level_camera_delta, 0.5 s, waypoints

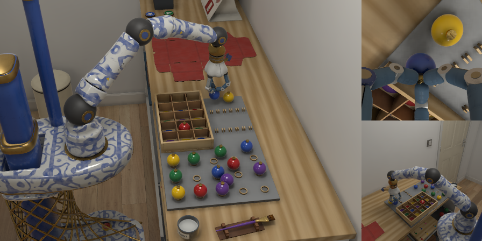R 140 1110 1574, 0 100 1, 38 0 -93, 7, tips 0 -14 132, 10 5 133, -8 5 132. Base. Camera 1191, 0 63 78, 100 0 0

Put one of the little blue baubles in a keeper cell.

R432452464499500501493t500505497i493496495m507496495 B500500500
